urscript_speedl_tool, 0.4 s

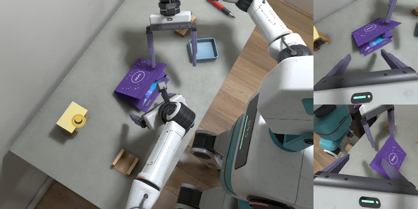R 151 1027 516, 15 69 -71, -97 25 3, 128. L 72 1079 374, -27 88 40, 81 -1 58, 119. Base. Camera 1940, 8 94 33, 100 -9 0

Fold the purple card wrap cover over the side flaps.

speedl(in_tool([-0.029, -0.014, 0.052, 0.00, 0.00, 0.00]), a=5) # right
rq_move(0) # right
speedl(in_tool([0.000, -0.111, -0.001, -0.54, 0.27, 0.84]), a=5) # left
rq_move(35) # left
set_base([0.000, 0.000, 0.000])
